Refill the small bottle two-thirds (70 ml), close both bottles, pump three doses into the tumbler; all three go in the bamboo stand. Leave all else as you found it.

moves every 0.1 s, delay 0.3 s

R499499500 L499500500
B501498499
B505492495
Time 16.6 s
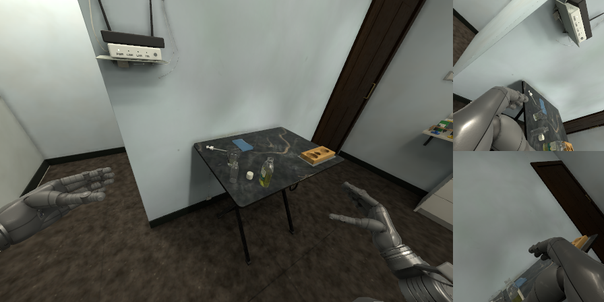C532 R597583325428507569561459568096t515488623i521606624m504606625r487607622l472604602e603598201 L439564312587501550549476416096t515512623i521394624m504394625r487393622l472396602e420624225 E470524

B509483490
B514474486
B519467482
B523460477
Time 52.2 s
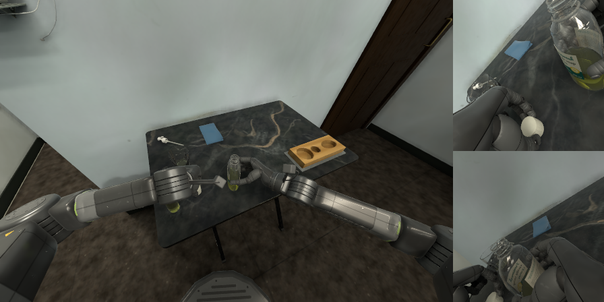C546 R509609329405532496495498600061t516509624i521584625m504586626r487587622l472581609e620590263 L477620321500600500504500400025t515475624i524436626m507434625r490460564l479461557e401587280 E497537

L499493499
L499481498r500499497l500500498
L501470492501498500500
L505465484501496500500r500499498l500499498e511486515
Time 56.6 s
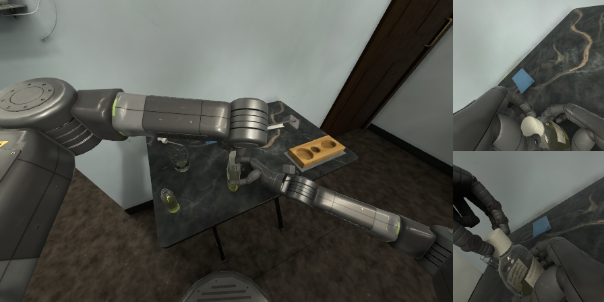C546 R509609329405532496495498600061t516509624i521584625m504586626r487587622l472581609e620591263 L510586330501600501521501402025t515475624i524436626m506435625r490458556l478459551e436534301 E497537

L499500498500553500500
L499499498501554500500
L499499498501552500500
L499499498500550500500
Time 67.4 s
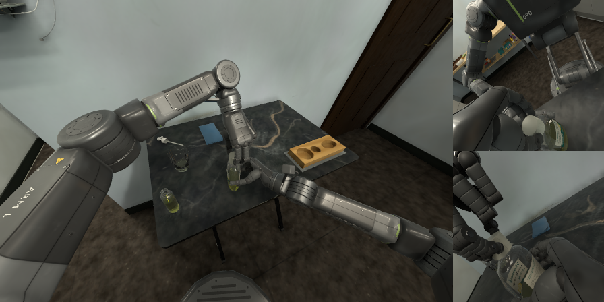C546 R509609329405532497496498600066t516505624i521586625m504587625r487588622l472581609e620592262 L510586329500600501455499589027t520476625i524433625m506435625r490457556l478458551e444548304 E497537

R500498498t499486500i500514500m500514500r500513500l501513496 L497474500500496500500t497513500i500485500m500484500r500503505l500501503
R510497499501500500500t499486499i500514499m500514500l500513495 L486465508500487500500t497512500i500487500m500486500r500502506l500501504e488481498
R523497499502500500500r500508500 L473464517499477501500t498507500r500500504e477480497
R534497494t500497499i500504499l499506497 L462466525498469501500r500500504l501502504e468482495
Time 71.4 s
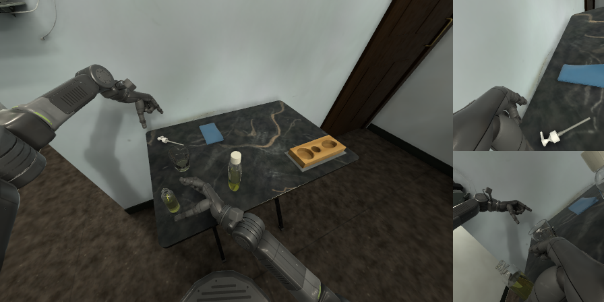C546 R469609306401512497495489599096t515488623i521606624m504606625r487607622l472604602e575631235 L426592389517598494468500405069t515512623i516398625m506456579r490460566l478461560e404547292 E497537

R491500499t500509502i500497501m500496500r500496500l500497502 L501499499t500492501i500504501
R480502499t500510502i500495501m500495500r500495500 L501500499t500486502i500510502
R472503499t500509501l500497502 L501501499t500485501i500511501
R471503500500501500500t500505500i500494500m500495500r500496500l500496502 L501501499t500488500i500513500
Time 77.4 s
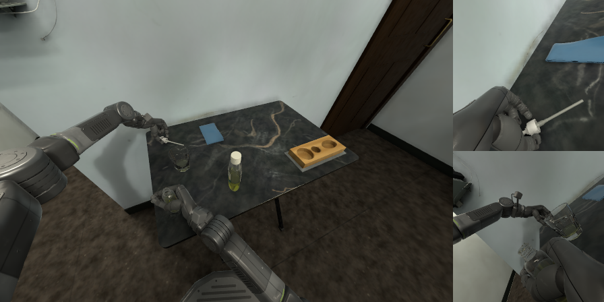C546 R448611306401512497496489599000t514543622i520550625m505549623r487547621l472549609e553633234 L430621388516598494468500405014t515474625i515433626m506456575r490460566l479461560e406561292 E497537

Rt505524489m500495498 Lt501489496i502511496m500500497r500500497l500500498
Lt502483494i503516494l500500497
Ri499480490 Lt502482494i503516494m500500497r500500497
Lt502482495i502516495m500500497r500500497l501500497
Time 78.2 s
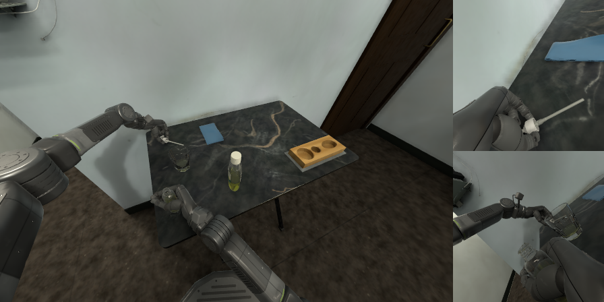C546 R448611306401512497496489599000t515543622i520550625m504548623r487547621l472549609e553633234 L430622388516599494468500405009t515471624i516438625m506456571r490460563l479461556e406562292 E497537

Re515498519 Lm500500497r500499497l500500498
Re517497523
Re516496523 Lm500500497
Re515495523 Lr500499499l500499499
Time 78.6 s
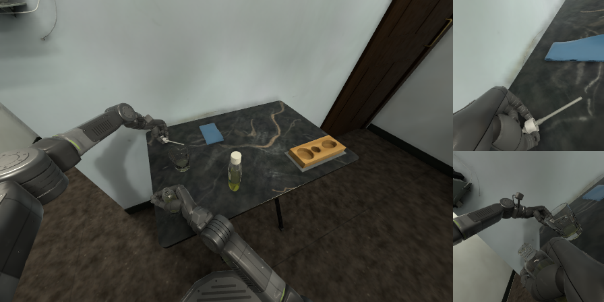C546 R448611306401512497496489599000t515543622i520550625m504548623r487547621l472548608e555633236 L430622388516599494468500405009t515471624i515437625m506456567r490460559l479461554e406562292 E497537

Re515494524
Re515493525 Lm500499498l500499499
Re514491526 Lm500499499r499499499l500499499
Re513490527
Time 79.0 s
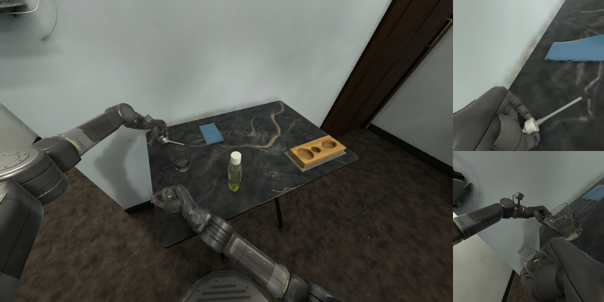C546 R448611306401512498496489599000t515543622i520550625m504548623r487547621l472548608e561631244 L430622388516599494468500405009t515471624i515437625m506456564r490459557l479460552e406562292 E497537

Re513488528
R501495501500501501500e510487529 L501494499
R500486505500503501500t506523489i499479489l500499500e504488526 L500481499
R498481513500507501500e492494516 L500469499502503501500
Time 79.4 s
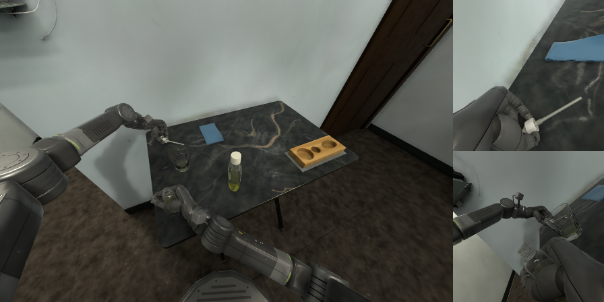C546 R448611306401512498496489599000t515543622i520550625m504548623r487547621l472548608e567628254 L430622388516599494468500405009t515471624i515437625m506455563r490458556l478459551e406562292 E497537

R494487525500513500500e476502500 L501463497507511505500
R493499530500516500500e468507489 L502465495513520509500
R495509522500512500500e476508485 L502472493517526512500
R499513510 L503480493519529514500
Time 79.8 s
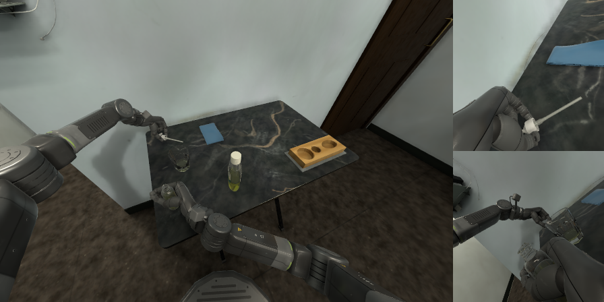C546 R448607308401511502501489599000t515543622i520550625m504548623r487547621l472548609e568624263 L430616387516599495467500406009t515471624i515437625m506455563r490458556l478459551e404559291 E497537

R501511502 L505483493519530514500
R502506500 L505483492520530514500e486501489
L504483489520530513500
L504483485521530513500
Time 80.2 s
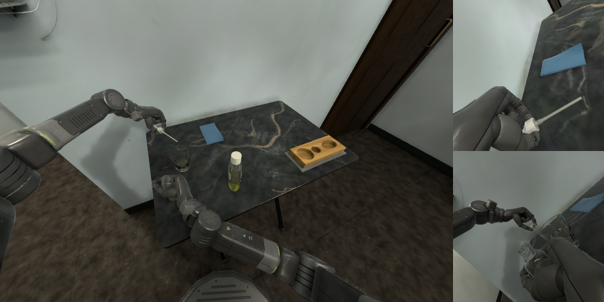C546 R446609318402512517516489598000t515543622i520550625m504548623r487547621l471548609e560627259 L430605387502599513438511422009t515471624i515437625m506455563r490458556l478459551e398555287 E497537

L505483480521530511500
L507482475521529509500
L509480469521529507500
Rt506522490l501498499 L511479463521529505500e478508471
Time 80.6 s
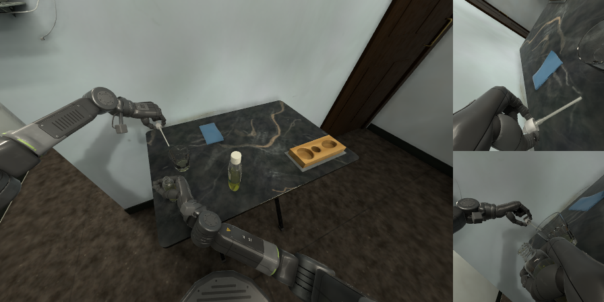C546 R446611318402512517516489598000t515543622i520550625m504548623r487547621l472548609e559627258 L431598384495591540411514458009t515471624i515437625m506455563r490458556l478459551e391556282 E497537

L512479456520528502500e477506467
L514478451520527500500
L515479449518524498500
L516480449516523496500
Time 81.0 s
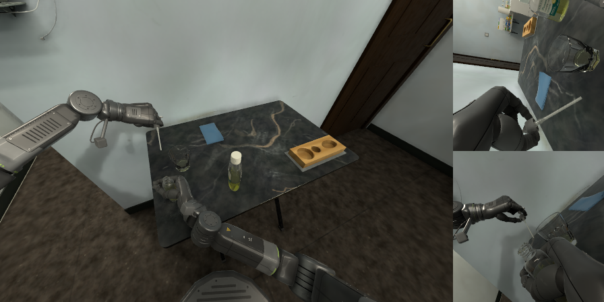C546 R446611318402512517516489598000t515543622i520550625m504548623r487547621l472548609e559627258 L434591373507576565401510499009t515471624i515437625m506455563r490458556l478459551e383560272 E497537

L516481449514521495500
L516481449513520494500
L516482449512520494500e489499472
L516482449513520494500
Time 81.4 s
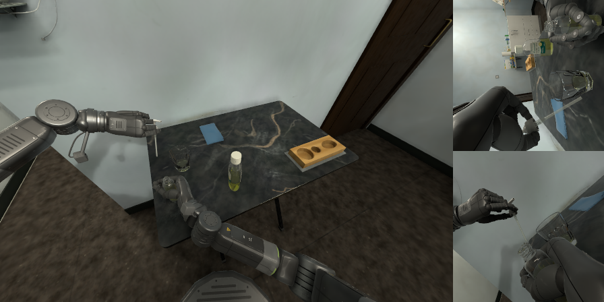C546 R446611318402512517516489598000t515543622i520550625m504548623r487547621l472548608e559627258 L440582355532557575406508534009t515471624i515437625m506455563r490458556l478459551e375563258 E497537

L516482450513520493500
L516482451513520493500e496508481
L516482454512521492500e499516486
L515487462510519492500e503521495
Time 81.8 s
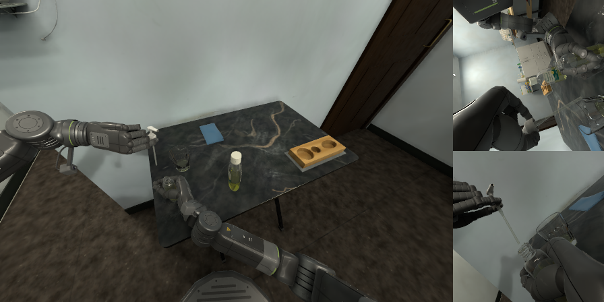C546 R446611318402512517516489598000t515543622i520550625m504548623r487547621l472548608e560627258 L447574335556540573419506559009t515471624i515437625m506455563r490458556l478459551e370563247 E497537

L514498479507514494500e506524503
L512506493504508496500e507523507
L507506500501504498500
hold
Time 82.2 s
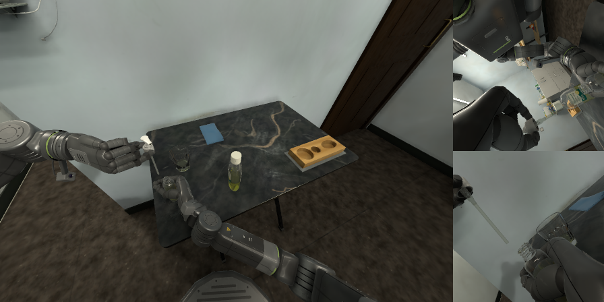C546 R446611318402512517516489598000t515543622i520550625m504548623r487547621l472548608e560627258 L453567317577522560438501578009t515471624i515437625m506455563r490458556l478459551e369567241 E497537

hold
Ri498479489
hold
hold
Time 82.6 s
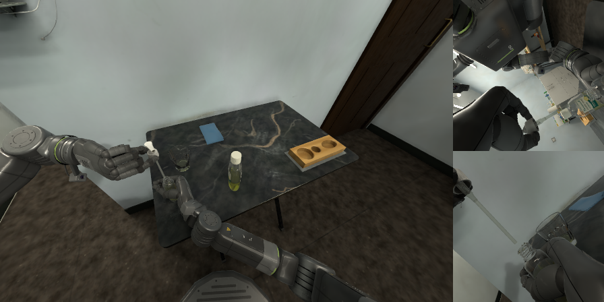C546 R446611318402512517516489598000t515543622i520550625m504548623r487547621l472548608e559627258 L456569314582517555444500583009t515471624i515437625m506455563r490458556l478459551e371573243 E497537

Rt505522491
L501499500
hold
hold
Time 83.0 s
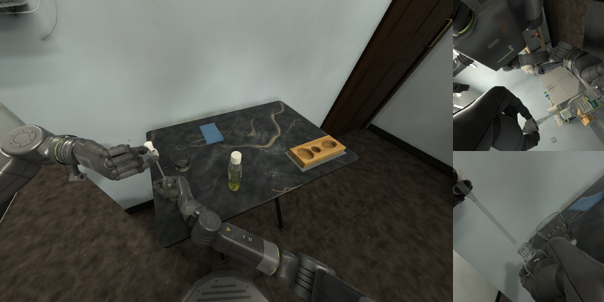C546 R446611318402512517516489598000t515543622i522549625m504547623r487547621l472548608e559627258 L456569315582517555444501583009t515471624i515437625m506455563r490458556l478459551e371573243 E497537

hold
L502506500501500500500e502507498
L502513500502500500500e504514497
L502522499502500500500e505519496
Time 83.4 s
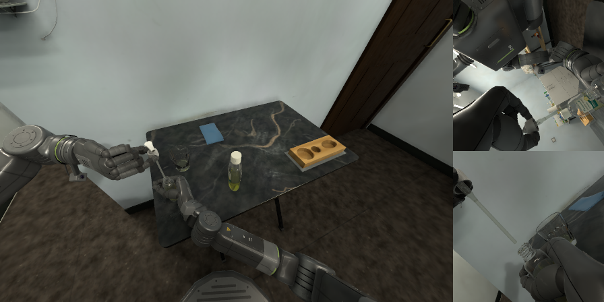C546 R446611318402512517516489598000t515542623i522549625m504547623r487547621l472548608e559627258 L456569315582517555444501583009t515471624i515437625m506455563r490458556l478459551e371573243 E497537

L501525499e506521495
L501527500e507522495
L501527500e508522495
L501528500e509523495
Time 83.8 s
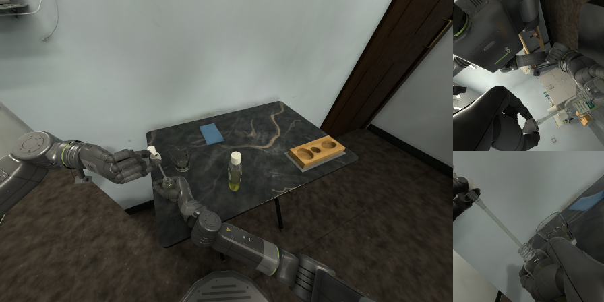C546 R446611318402512517516489598000t515542623i522549625m504547623r487547621l472548608e559627258 L457574315582516555444499583009t515471624i515437625m506455563r490458556l478459551e372578243 E497537

Rt504528485i498483492l501500500 L501527499e511524495
L501525500e512523495
L501521499e511521495
L501513500e507514497
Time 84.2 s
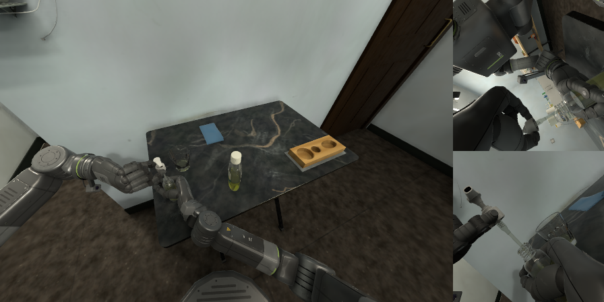C546 R446611318402512517516489598000t515542623i522549625m504547623r487547621l472548608e559627258 L457585315582516555444499583009t515471624i515437625m506455563r490458556l478459551e376587241 E497537

hold
L501500500
hold
hold
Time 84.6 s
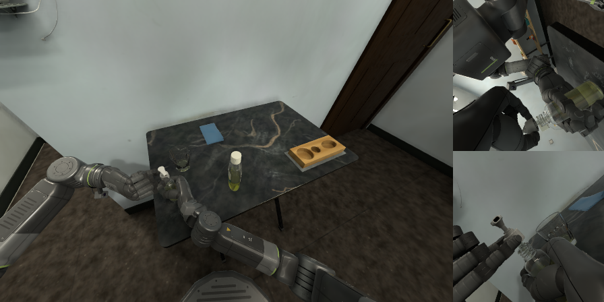C546 R446611318402512517516489598000t515544622i520551626m504548623r487547621l473549609e559627258 L457594315582516555444499583009t515471624i515437625m506455563r490458556l478459551e380595239 E497537

hold
L502500499499500501500e503504500
L502501499e505507500
L502503499499500500500e506509499
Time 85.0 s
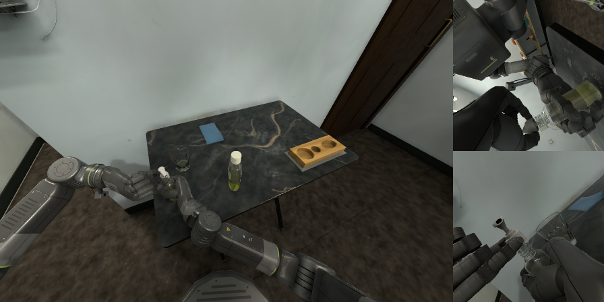C546 R446611318402512517516489598000t515544622i520551626m504548623r487547621l473549609e559627258 L457594315582516555444499583009t515471624i515437625m506455563r490458556l478459551e380595239 E497537

L501504499e506509499
L501504500e506509499
L501503500e507509499
L501504500e507509499
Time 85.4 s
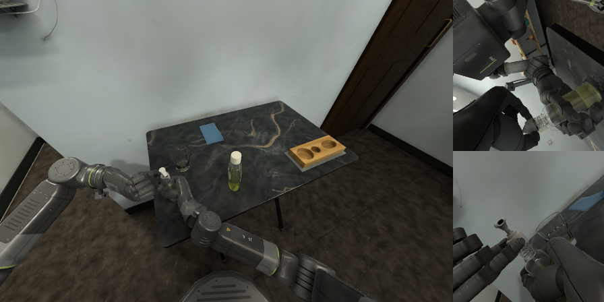C546 R446611318402512517516489598000t515544622i520551626m504548623r487547621l473549609e559627258 L457595315582517555444499583009t515471624i515437625m506455563r490458556l478459551e381597239 E497537

L501504500e506507499
L501504500e503505499
L501503499
hold
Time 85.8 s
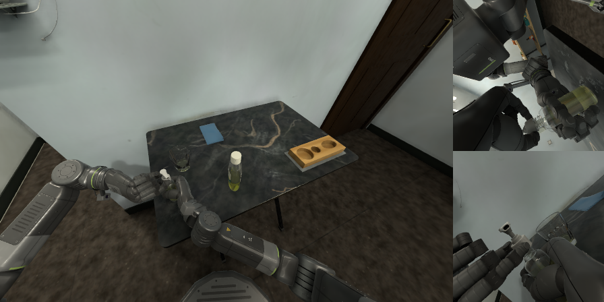C546 R446611318402512517516489598000t515544622i520551626m504548623r487547621l473549609e559627258 L457597315582517555444500583009t515471624i515437625m506455563r490458556l478459551e384601239 E497537

hold
L501500500
hold
Lt501487496i502513496r500499500
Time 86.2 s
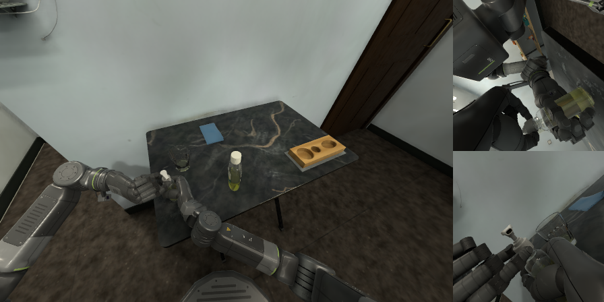C546 R446611318402512517516489598000t515544621i520551626m504548623r487547621l473549609e559627258 L457598315582517555444500583009t514471624i515437625m506455563r490458556l478459551e385602238 E497537

Lt501495499i501504499
L501499499501500501500t500501500i500499500r500501500
Lt500501500i500499500r500501500
Lt501502500i500498500
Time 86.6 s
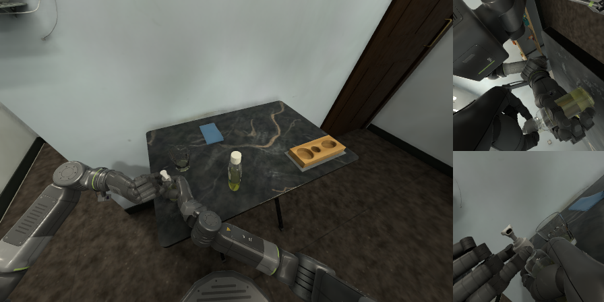C546 R446611318402512517516489598000t515544621i520551626m504548623r487547621l473549609e559627258 L457598315582517555444500583009t514471624i515437625m506455563r490458556l478459551e385602238 E497537

Lt501502500i500498500
Lt501505500i500494500m500500502r500500501l500501501
Lt501510500i500489500r500502503l501502503
L500497499t500511500i500487500m500502507r500501506l501502505
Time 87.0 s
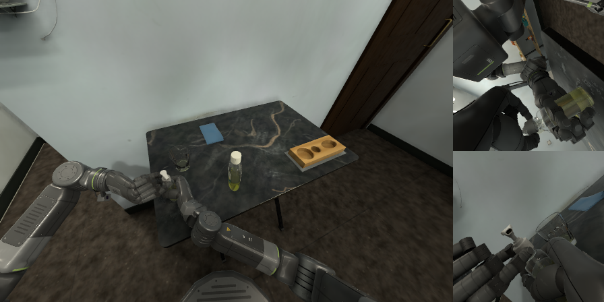C546 R446611318402512517516489598000t515544621i520551626m504548623r487547621l473549609e559627258 L457598314582517555444499583013t514473624i515435626m506455563r490458556l478459551e385602238 E497537

L493491494i500491500m500502508
L486484489498498501500m500501508r500500503e496498487
L486477488494490504500r500500502l500499503e490491478
L491473490490481507500r500500502e481479473
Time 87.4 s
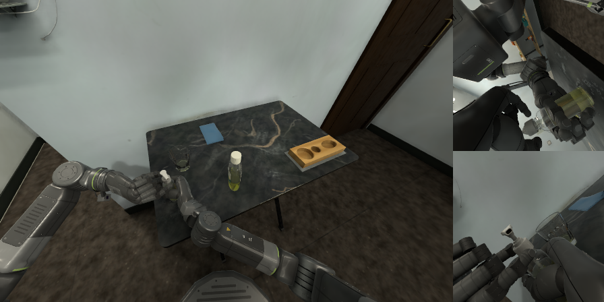C546 R446611318402512517516489598000t515544621i520551626m504548623r487547621l473549609e559627258 L457598314582517555444499583026t515482625i515425626m506456566r490460559l479461554e384602238 E497537

L497472492488475510500m500500501r500500502l500500503
L500473494487473511500r500500502
L502474496486473510500r500500502
L504478498486474508500
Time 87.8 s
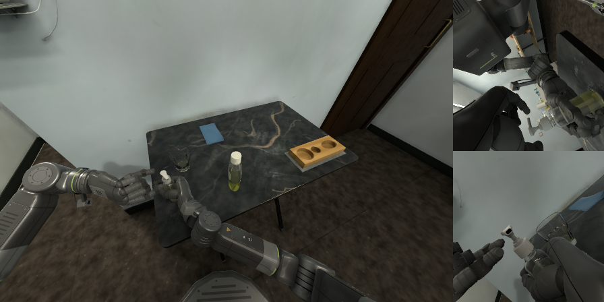C546 R446611318402512517516489598000t515544621i520551626m504548623r487547621l473549609e559627258 L451591311573525563434501575032t515486624i515421626m506457573r490460563l478460558e380598231 E497537

L506484499487477505500e482441496
L506490501489481502500
L506495502489484501500e492459504
L506496502489484500500e498481510
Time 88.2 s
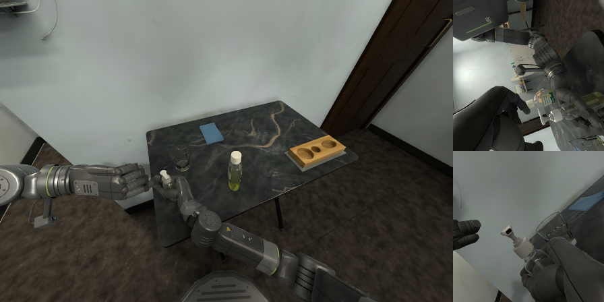C546 R446611318402512517516489598000t515544621i520551626m504548623r487547621l473549609e560627258 L450582310542547578411502546032t515486624i515421626m506457574r490460566l478461559e370577224 E497537

L507496503487481499500e502508518
L508497504486479498500
L509498506484476498500
L510497508482473499500
